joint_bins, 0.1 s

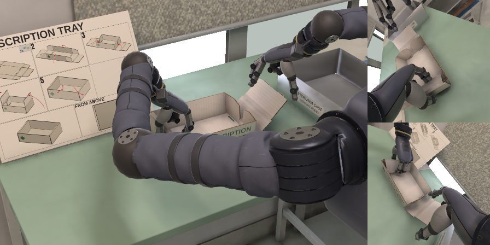R joints 91 46 -89 119 58 -68 59, 522 -99 139, 5 2 -100, 93 37 5, 96, tips 15 -12 123, 24 104 125, 6 106 125, -10 41 67, -22 39 60. L joints 71 30 -67 66 95 -83 -64, 601 152 39, 1 15 -99, 10 98 15, 39, tips 15 -21 124, 24 -75 125, 6 -76 125, -10 -41 62, -21 -39 57. Torso joints 676. Base. Camera -473 782 882, 72 -44 -54, -53 -84 -1

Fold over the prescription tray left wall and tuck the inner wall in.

128 128 128 128 128 128 128 255 128 128 128 128 128 128 128 128 128 128 128 128 128 128 128 132 124 122 129 119 125 135 110 128 128 128 128 128 128 128 128 128 128 128 129 128 128 128 128 128 128 128
